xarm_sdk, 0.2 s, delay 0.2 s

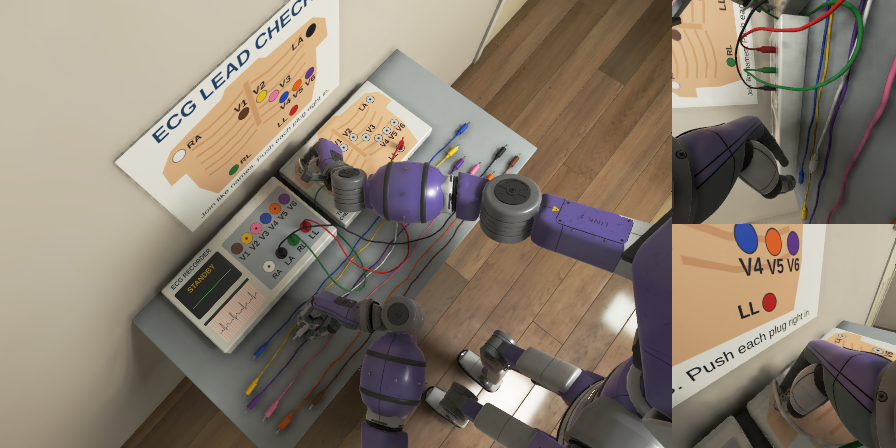R 754 -38 64, 50 31 -81, 47 -88 -5, 0, tips 13 36 125, 16 55 126, 7 45 63, -10 43 56. L 500 237 58, 14 81 -57, -99 12 -8, 6, tips 15 -32 124, 15 -62 126, 7 -44 74, -10 -40 66. Base. Camera 401 243 1054, 20 -21 -96, -75 -66 -1
right.set_servo_cartesian([753.6, -37.8, 64.1, -176.6, -35.8, 26.2])
right.set_gripper_position(0)
right.move_thumb(12.8, 35.9, 124.5)
right.move_index(16.1, 55.3, 125.9)
right.move_middle(6.7, 45.4, 62.6)
right.move_ring(-10.2, 43.3, 55.6)
left.set_servo_cartesian([499.8, 236.6, 58.3, -171.8, 54.7, -90.0])
left.set_gripper_position(53)
left.move_thumb(14.6, -31.9, 124.1)
left.move_index(15.3, -62.3, 125.6)
left.move_middle(6.7, -43.5, 73.7)
left.move_ring(-9.9, -40.2, 65.9)
base.move(0.0, 0.0, 0.0)

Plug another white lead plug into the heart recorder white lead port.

right.set_servo_cartesian([752.3, -37.2, 49.4, -176.5, -35.5, 26.2])
right.move_thumb(18.2, 67.4, 109.9)
right.move_index(22.3, 25.5, 110.1)
right.move_middle(6.7, 45.4, 62.4)
right.move_ring(-10.2, 43.3, 55.5)
left.set_servo_cartesian([500.3, 236.6, 58.0, -171.8, 54.6, -90.1])
left.set_gripper_position(54)
left.move_thumb(14.6, -32.0, 124.1)
left.move_index(15.1, -62.7, 125.7)
left.move_middle(6.6, -43.4, 73.2)
left.move_ring(-9.9, -40.3, 65.4)
base.move(0.1, 0.1, 0.0)
